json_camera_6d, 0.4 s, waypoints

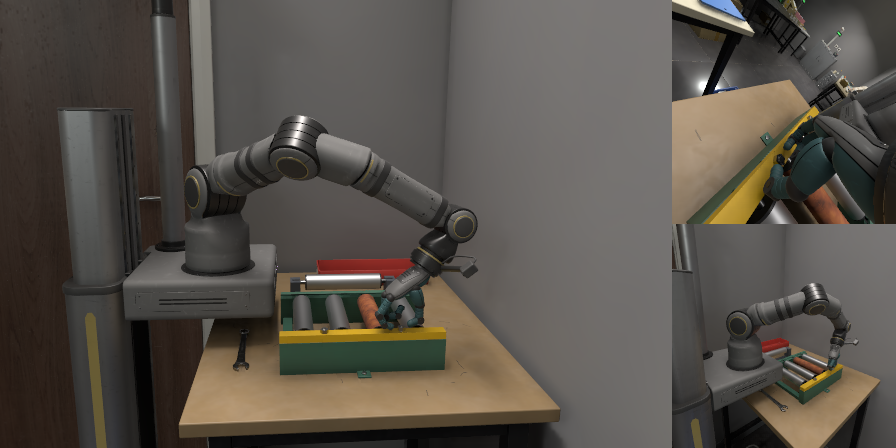R 116 190 980, -1 98 21, -96 5 -27, 15, tips 14 21 90, 14 59 92, 5 37 62. Base. Camera 465, 1 -98 -21
{"arm": {"position": [0.116, 0.190, 0.980], "rotation": [0.275, 0.201, -0.940, -0.962, 0.051, -0.270], "gripper": 0.015, "thumb": [0.014, 0.021, 0.090], "index": [0.014, 0.059, 0.092], "middle": [0.005, 0.037, 0.062]}, "base": [0.000, 0.000, 0.000]}

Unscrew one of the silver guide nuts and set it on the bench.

{"arm": {"position": [0.118, 0.191, 0.981], "rotation": [-0.701, 0.138, -0.700, -0.713, -0.152, 0.685], "gripper": 0.015, "thumb": [0.014, 0.021, 0.090], "index": [0.014, 0.059, 0.092], "middle": [0.005, 0.037, 0.062]}, "base": [0.000, 0.000, 0.000]}
